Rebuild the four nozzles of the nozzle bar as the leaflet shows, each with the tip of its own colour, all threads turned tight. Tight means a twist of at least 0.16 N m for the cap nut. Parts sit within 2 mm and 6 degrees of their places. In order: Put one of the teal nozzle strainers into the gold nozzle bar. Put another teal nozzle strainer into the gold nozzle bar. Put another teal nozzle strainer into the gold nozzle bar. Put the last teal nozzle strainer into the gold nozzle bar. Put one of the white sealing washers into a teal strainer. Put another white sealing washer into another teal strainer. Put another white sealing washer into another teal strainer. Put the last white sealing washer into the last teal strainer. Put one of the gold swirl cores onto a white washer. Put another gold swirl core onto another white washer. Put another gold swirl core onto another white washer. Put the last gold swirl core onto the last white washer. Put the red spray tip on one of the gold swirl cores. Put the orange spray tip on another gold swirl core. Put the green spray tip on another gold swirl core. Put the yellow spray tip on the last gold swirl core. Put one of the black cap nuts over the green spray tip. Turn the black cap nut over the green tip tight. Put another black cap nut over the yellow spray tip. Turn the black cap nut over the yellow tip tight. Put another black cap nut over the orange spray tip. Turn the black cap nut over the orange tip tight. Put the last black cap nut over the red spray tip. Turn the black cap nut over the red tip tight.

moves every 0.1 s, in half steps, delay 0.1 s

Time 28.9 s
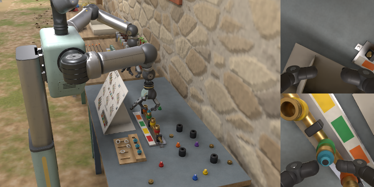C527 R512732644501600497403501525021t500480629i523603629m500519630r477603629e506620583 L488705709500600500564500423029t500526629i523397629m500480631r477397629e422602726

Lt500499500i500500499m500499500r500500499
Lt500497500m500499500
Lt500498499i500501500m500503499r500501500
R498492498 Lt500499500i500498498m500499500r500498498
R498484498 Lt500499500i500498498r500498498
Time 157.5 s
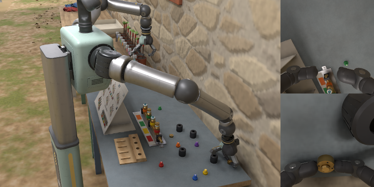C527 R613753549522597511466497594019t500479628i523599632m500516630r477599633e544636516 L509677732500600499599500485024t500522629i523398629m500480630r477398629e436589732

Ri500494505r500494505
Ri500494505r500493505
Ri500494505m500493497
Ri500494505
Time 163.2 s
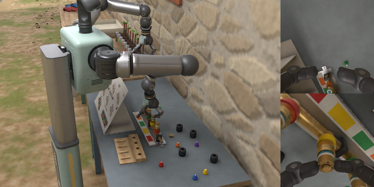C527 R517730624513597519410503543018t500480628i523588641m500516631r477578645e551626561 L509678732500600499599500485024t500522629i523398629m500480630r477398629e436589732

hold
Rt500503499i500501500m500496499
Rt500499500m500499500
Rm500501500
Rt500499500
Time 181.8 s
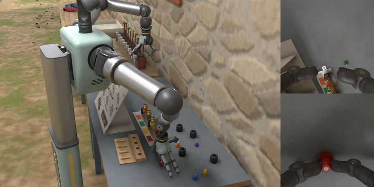C527 R526751544502600498556497417010t500484629i523599633m500511630r477601630e525632487 L509678732500600499599500485024t500522629i523398629m500480630r477398629e436589732

Rt500505498i500493505m500493497r500494505
Ri500493505r500494505
Ri500493504r500493505
Ri500493504m500492496
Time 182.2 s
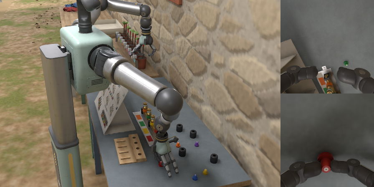C527 R526751544502600498556497417009t500484628i523591638m500511630r477595636e525632487 L509677732500600499599500485024t500522629i523398629m500480630r477398629e436589732

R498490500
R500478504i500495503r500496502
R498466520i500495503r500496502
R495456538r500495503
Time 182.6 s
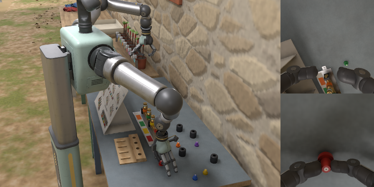C527 R526749545502600498556497417009t500484629i523584642m500511630r477588640e524632487 L509677732500600499599500485024t500522629i523398629m500480630r477398629e436589732

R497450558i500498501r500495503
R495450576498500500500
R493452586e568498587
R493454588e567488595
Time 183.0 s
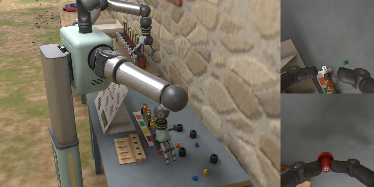C527 R525739557502600498556497417009t500484629i523581644m500511630r477583643e532631495 L509677732500600499599500485024t500522629i523398629m500480630r477398629e436589732

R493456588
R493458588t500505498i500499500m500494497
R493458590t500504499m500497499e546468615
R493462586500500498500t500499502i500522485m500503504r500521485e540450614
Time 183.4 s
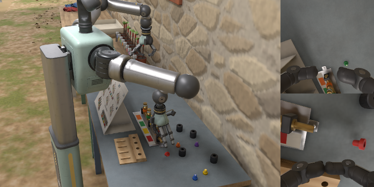C527 R524730577502600498556497417000t500488627i523580644m500504627r477582644e545629516 L509678732500600499599500485024t500522629i523398629m500480630r477398629e436589732

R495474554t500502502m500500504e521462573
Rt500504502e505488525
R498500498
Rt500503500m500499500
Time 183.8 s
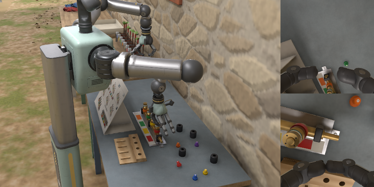C527 R524724589502600497556496417000t500489629i523600632m500505631r477600631e550621532 L509678733500600499599500485024t500522629i523398629m500480630r477398629e436589732

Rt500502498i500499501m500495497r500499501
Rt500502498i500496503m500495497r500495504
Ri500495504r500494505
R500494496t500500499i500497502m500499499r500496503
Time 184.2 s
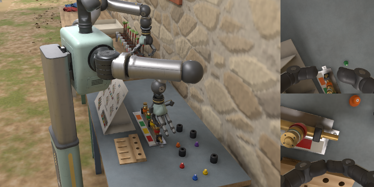C527 R524725589502600498556497417000t500491629i523601631m500505631r477601631e550621531 L509677732500600499599500485024t500522629i523398629m500480630r477398629e436589732

R503486490500502500500t500494500i500502499m500507500r500501499
R511488475500506500500t500489500i500505496m500514500r500505496
R522496456500510500500t500488500m500514500
R534510438500516500500
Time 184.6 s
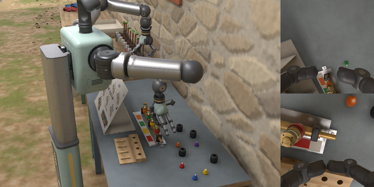C527 R525723587502600498555497416005t500487629i523600631m500510631r477599632e549620528 L509678732500600499599500485024t500522629i523398629m500480630r477398629e436589732

R544522425500522500500t500495500r500501499
R547532417500526500500
R549534415500530500500
R549538417500530500500e457510428
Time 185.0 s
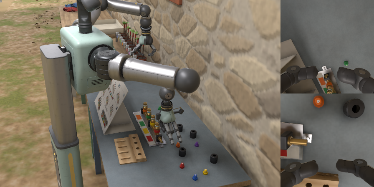C527 R534727571501600497541497409023t500479629i523602629m500519631r477602629e542623509 L509677732500600499599500485024t500522629i523398629m500480630r477398629e436589732

R546540419500530500500e461504441
R546540423500528500500
R543538427500526500500
R536538436498520498500
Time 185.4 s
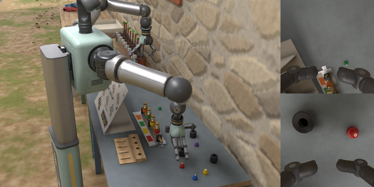C527 R545736553500600497519497402024t500478629i523602629m500520631r477603629e533624494 L509678732500600499599500485024t500522629i523398629m500480630r477398629e436589732

R526532455498512498500
R516524472500508500500
R505516489
R500506496
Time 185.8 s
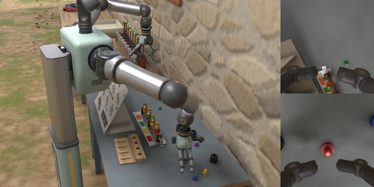C527 R552744542500600497508497400024t500478629i523602629m500520631r477603629e529626490 L509677732500600499599500485024t500522629i523398629m500480630r477398629e436589732

R498500500500500498500
hold
hold
R498508502
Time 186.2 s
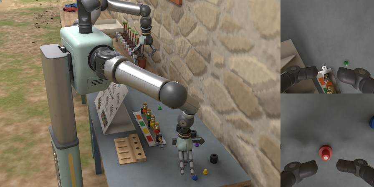C527 R552745542500600497508497400024t500478629i523602629m500520631r477603629e529627490 L509678732500600499599500485024t500522629i523398629m500480630r477398629e436589732

R498518502
R498526500
R498526500
R498518500
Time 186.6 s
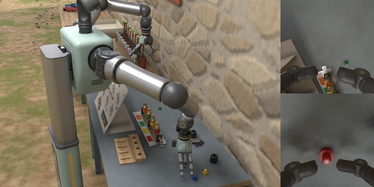C527 R552748542500600497508497400024t500478629i523602629m500520631r477603629e530628492 L509677732500600499599500485024t500522629i523398629m500480630r477398629e436589732

R496510500e501512504
Re498510500
hold
hold
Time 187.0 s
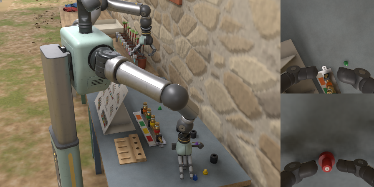C527 R552752542500600497508497400024t500478629i523602629m500520631r477603629e530630492 L509677732500600499599500485024t500522629i523398629m500480630r477398629e436589732

Rt500503500m500498500
Rt500507500m500495500
Rt500506500
Rm500495500
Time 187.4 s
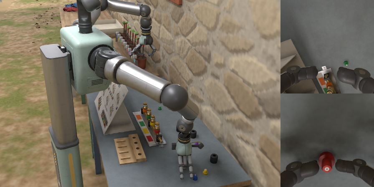C527 R552751542500600497508497400018t500481629i523602629m500517631r477603629e530630492 L509678732500600499599500485024t500522629i523398629m500480630r477398629e436589732

Rt500503500m500495500
Rt500503500m500495500
Rt500500499m500499500
Rm500497498r500499501
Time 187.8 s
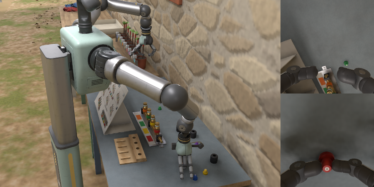C527 R552751542500600497508497400011t500484630i523602629m500513631r477603629e530630492 L509677732500600499599500485024t500522629i523398629m500480630r477398629e436589732

Rt500502497i500497502m500494496r500495504
Rt500504497i500493505m500492495r500494505
Ri500494505r500494505
Rt500505498i500494505m500493497r500494505
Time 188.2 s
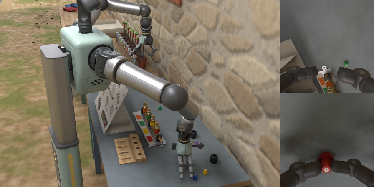C527 R552751542500600497508497400010t500484628i523598633m500512630r477598633e530630492 L509678732500600499599500485024t500522629i523398629m500480630r477398629e436589732

Ri500493505r500494505
Rr500493505
Ri500493504r500493505
Ri500493504r500496503
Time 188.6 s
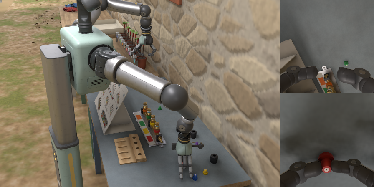C527 R552751542500600497508497400009t500485628i523591638m500512630r477591638e530630492 L509677732500600499599500485024t500522629i523398629m500480630r477398629e436589732

R498488502i500493504m500492496r500496502
R495476505i500493504r500498501
R487462523i500493504r500499500
R476452543i500494503r500497502
